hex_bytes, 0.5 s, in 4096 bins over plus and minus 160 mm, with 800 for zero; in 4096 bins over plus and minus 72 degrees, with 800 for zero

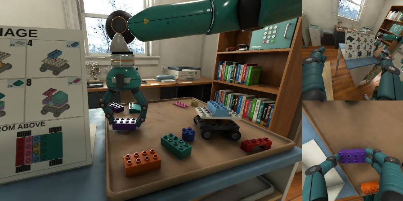R -73 166 357, -1 100 -1, 100 1 -2, 58, tips 0 -39 145, 12 37 146, -12 37 146. L -543 -118 -197, 14 19 97, 97 -22 -10, 126, tips 0 75 145, 12 -74 147, -12 -74 147. Base. Head -45 17. Camera 1080, 0 29 96, 100 0 0

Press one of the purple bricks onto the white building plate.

7DFA6D66C80C8019CCA76800800800800800800800800800800800800800800800000800800800800800800800800800800800800800800
